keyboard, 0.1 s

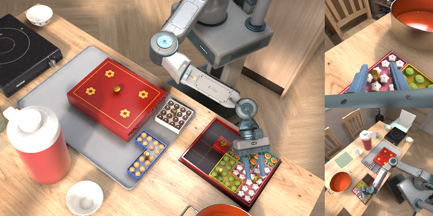R 386 1071 497, 18 57 -80, -98 1 -21, 40. Camera 1153, 6 82 57, 100 -7 0

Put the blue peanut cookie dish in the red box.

> a19 r5 w5 e4
